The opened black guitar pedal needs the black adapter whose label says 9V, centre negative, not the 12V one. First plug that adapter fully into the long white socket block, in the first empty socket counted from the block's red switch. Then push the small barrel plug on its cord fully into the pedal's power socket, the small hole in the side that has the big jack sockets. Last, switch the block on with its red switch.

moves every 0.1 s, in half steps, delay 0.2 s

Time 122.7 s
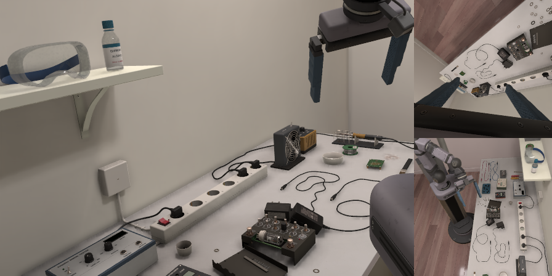C516 R566540435508581558401514494128e596454333

hold
R499500504500502502500
R497502511503504503500
R494506524504508509500
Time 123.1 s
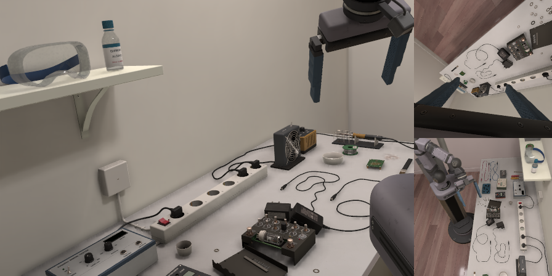C516 R566540435508581558401514494128e596454333

R491508539506512515496
R487512557510518522500
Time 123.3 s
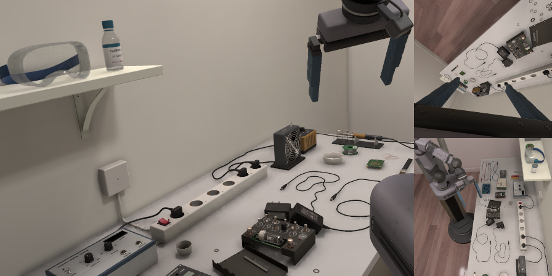C516 R565540437507580559401512496128e596454333

R483518572511524530490
R477528582511526538500
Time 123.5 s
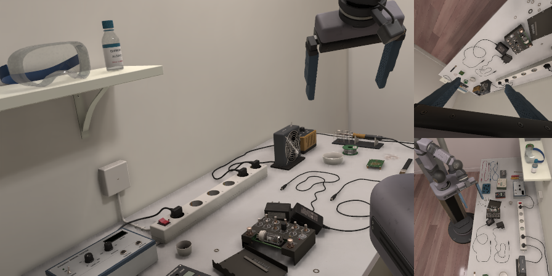C516 R564541442505579561400505502124e594454336

R474538589509528545489
R472552587505530552500
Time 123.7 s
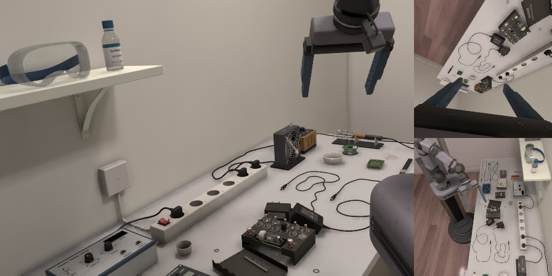C516 R562543450502577563401493512114e591453342

R470564579500530560489
R474556556498524550500
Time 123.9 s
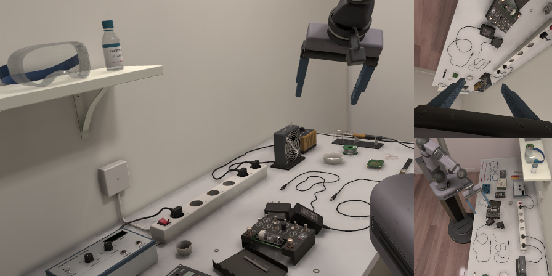C516 R559548459495576565406475522103e587453350

R485534530497514532500
R493516514498508517500
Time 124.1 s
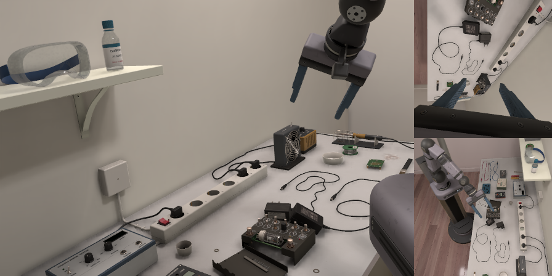C516 R556556467487574565416456532092e584455361

R496512509499506513500
R494516510497506513500
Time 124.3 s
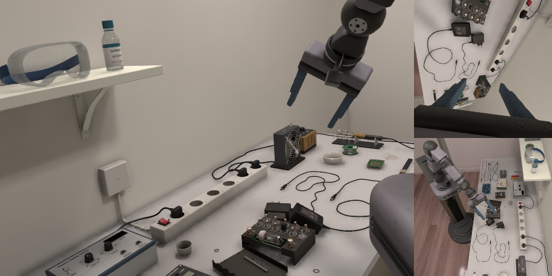C516 R554559470482574565422449536092e583456366

R494518508495506514500
R494516508495504514500
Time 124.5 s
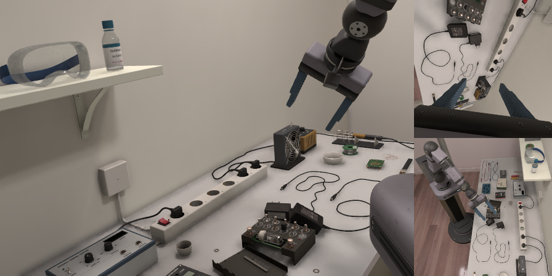C516 R554560470481573565425446538092e583457368

R496516507493504514500
R496516509493504514500
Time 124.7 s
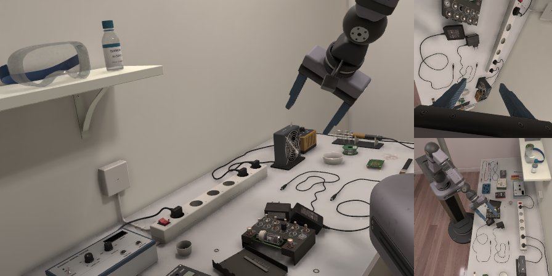C516 R553562471479573565429443541092e582458370

R494518510495506514500
R492526508493508520489
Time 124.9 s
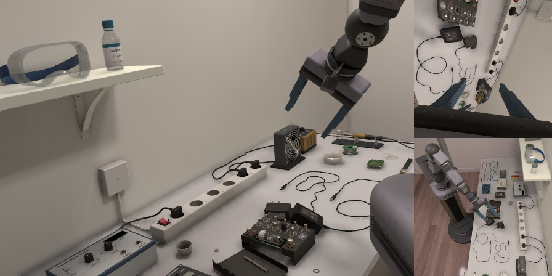C516 R553564472476573563432440543092e582459372

R483554506481516540500
R478580503469524557490
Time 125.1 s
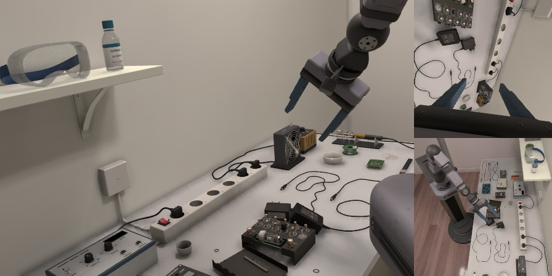C516 R552566473473573563437437546092e582460375

R478588493460526563500
R478582479456526564493
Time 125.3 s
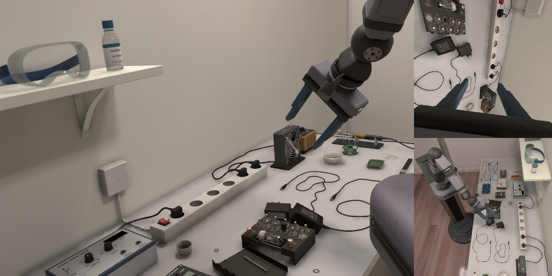C516 R550573474465573558452432556071e583462380

R481574464451524561500
R483566455448524558500
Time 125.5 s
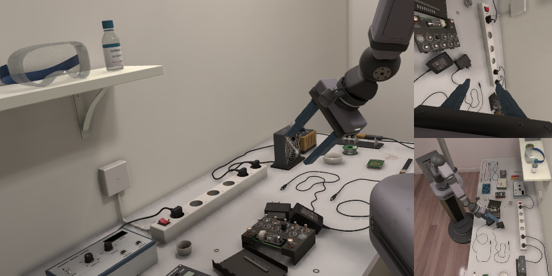C516 R547582473453572551474434570064e584468389

R488558449447522552500
R490546449450518547500
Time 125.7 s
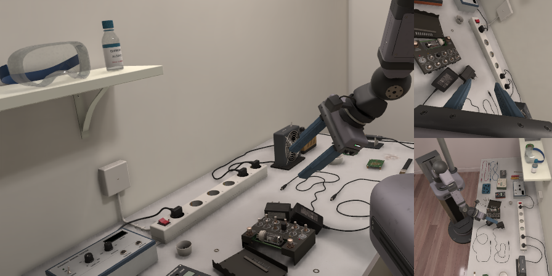C516 R545590468441569542495444583065e587474397

R494536450454516540500
R495528454459514533500
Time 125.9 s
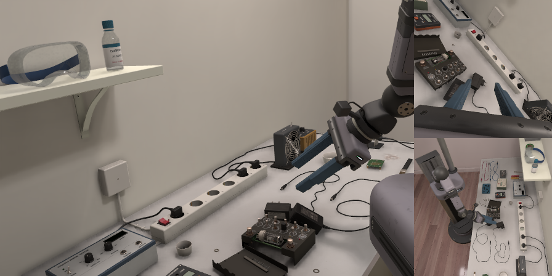C516 R544596463432564534511462592065e590480402

R497518464467510525500
R499512471476506518500
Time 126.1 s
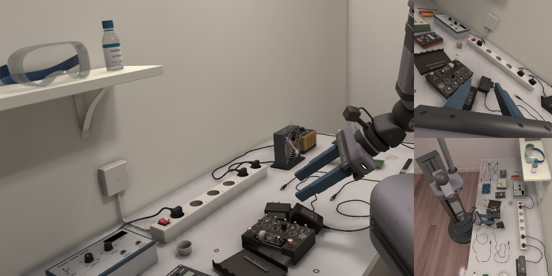C516 R544599458425559528520480596065e594486406

R500508482484504512500
R500506490492504508500
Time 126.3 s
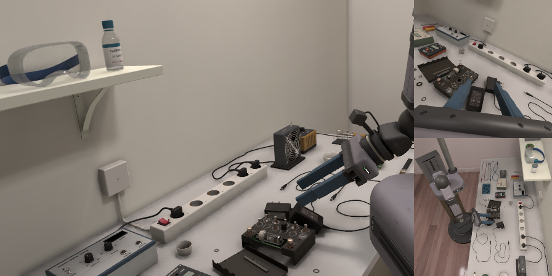C516 R543601454421556524525493597065e596489408

R499504496497502503500
hold
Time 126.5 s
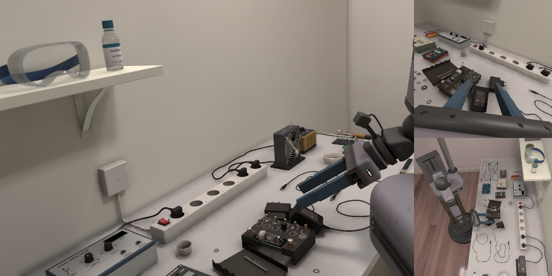C516 R543601452419554523526499596065e597491409

hold
R497510503500498500493
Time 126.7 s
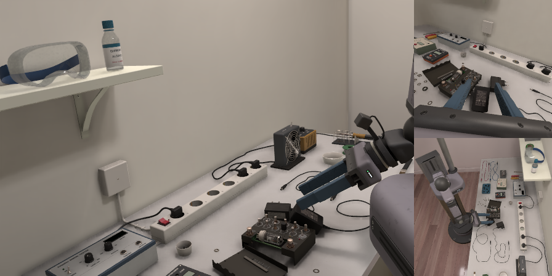C516 R543602452419553523527500596065e598492410

R493522506500498500491
R491534506
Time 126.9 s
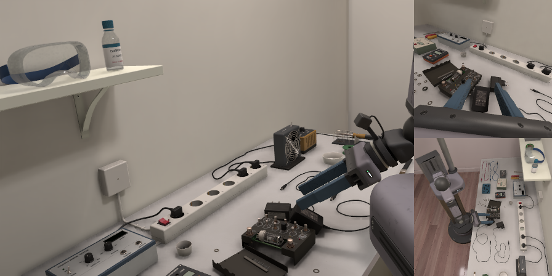C516 R543602452419553523527500596065e598492410

R491540506
R493536504
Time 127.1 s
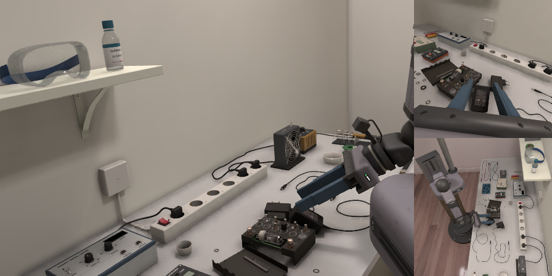C516 R542605453418553522526500597056e597494411

R496528501
R498516500
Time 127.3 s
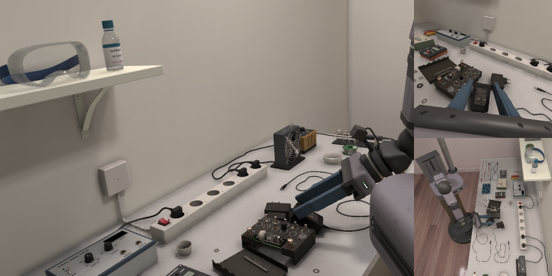C516 R541609453418553522526500597056e597498413

hold
hold
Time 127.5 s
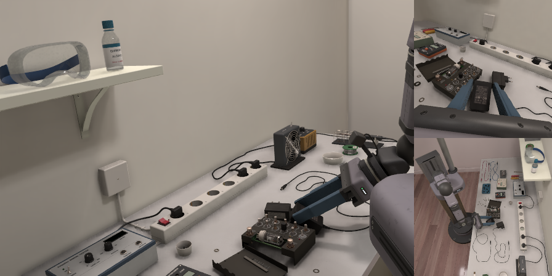C516 R541612453418553522526500597056e596501414

R500498500500500500460
R500500500500500500460
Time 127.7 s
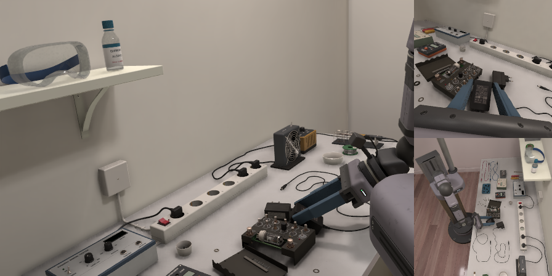C516 R541612453418553522526500597056e596501414

R500500500500500500460
R500500500500502500490
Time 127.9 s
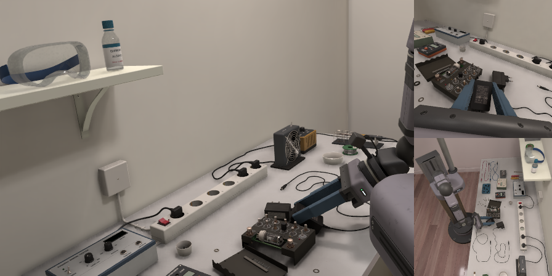C516 R541612453418553522526500597047e596501414

R500500500500500500490
R500500500500500500490
